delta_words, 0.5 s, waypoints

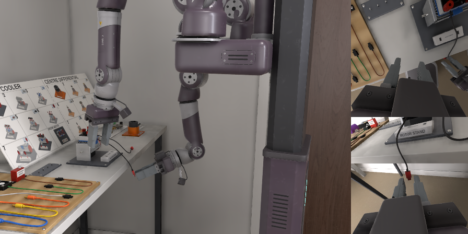R -125 449 1224, -90 37 -22, -19 11 98, 22. L -242 293 1095, -19 97 15, 68 2 73, 41. Base. Camera 1159, 0 19 98, 100 -1 0

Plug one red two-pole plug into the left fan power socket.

R left 10 down 3 near 3 tipaway 0 close 22 L right 0 B500500500
